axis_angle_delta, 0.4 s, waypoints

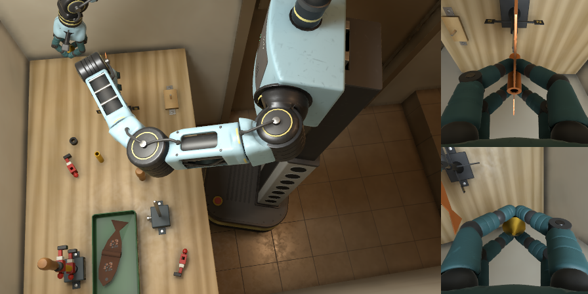R 672 -66 312, 28 8 -96, 95 12 29, 0, tips 20 -5 129, 19 7 130, -19 8 130, -19 -8 130. L 556 -4 243, 10 -32 -94, 96 29 0, 0, tips 19 6 130, 19 -6 130, -19 -6 131, -19 6 131. Base. Camera 208 555 1300, -2 -36 -93, -99 -13 8

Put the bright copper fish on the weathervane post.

right position: 0.0 0.0 0.1; gripper: 0.1; thumb: -0.1 0.9 -0.4; index: 0.0 -1.7 -0.9; middle: 0.0 -1.5 -0.7; ring: 0.0 1.8 -0.9
left position: -0.1 -0.1 -2.9; rotation: -0.95 0.33 -0.02 0.5; thumb: 0.0 -1.7 -1.1; index: 0.0 2.7 -1.9; middle: 0.0 3.0 -2.0; ring: 0.0 -3.0 -2.0
base: 0.0 0.0 0.0
